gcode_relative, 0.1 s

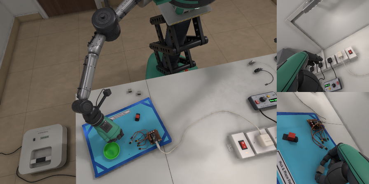R 505 -614 30, 0 -1 -100, 87 50 -1, 12, tips 15 27 125, 15 65 125, 6 43 74, -10 40 66, -22 39 60. L 564 -20 342, 0 0 -100, -100 0 0, 96, tips 15 12 123, 21 -106 124, 4 -106 125, -13 -107 122, -28 -104 102. Base. Camera 665 -532 687, -42 12 -90, 37 93 -5

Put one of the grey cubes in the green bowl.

T1 G91 G1 X-0.1 Y0.4 Z-1.3 A0.0 B0.0 C0.0 S12.2
